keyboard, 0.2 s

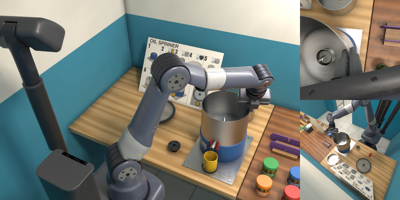R 334 839 933, 5 94 34, 99 0 -15, 3. Base. Camera 1065, -5 63 77, 100 7 0

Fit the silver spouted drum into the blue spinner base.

> f2 w1 l1 z23
